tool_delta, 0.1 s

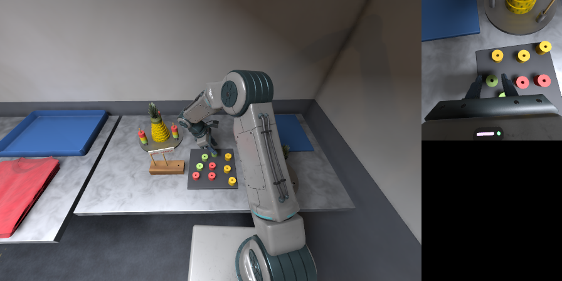R 19 648 527, 50 86 -2, -3 0 -100, 44. Base. Camera 716, 0 75 67, 100 0 0

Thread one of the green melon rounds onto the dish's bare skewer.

R497500507 B500500500
